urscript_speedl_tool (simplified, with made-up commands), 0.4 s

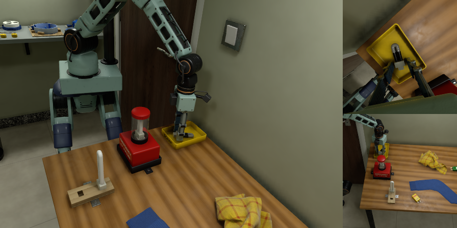R 92 565 780, -1 100 1, 17 1 -99, 45. Camera 597, 6 53 85, 99 -11 0

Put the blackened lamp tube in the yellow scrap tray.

speedl(in_tool([-0.001, -0.001, -0.131, 0.00, 0.00, 0.00]), a=5)
rq_move(172)
